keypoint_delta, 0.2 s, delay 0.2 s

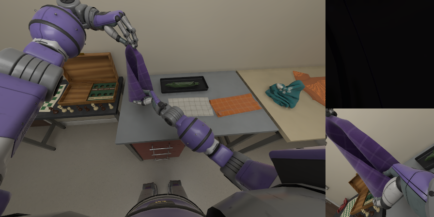R -135 426 363, -97 21 10, 10 0 99, 26, tips 15 26 124, 24 67 125, 6 67 125, -10 40 66. L -110 193 423, 64 75 -16, -73 66 18, 0, tips 16 -39 125, 22 -49 125, 6 -48 125, -11 -43 56. Base. Head -5 55. Camera 1425, 0 82 57, 100 0 0

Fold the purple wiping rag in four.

R500500500499500495500500504t500500500i500500500m500501500r500500499 L500500500t502469486i497515493m499515491r500500500 B500500500
